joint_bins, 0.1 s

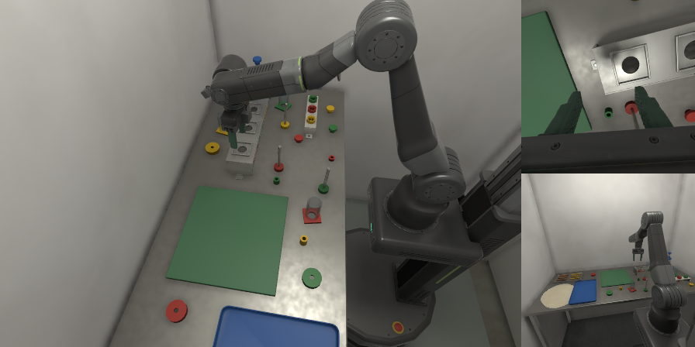R joints 2 40 67 0 72 7, 626 -85 173, -1 1 -100, -16 -99 0, 64. Torso joints 466. Base. Camera 433 556 824, 12 -61 -78, -99 -17 -2

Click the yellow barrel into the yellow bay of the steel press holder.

136 137 116 129 130 124 148 128 128 128 128
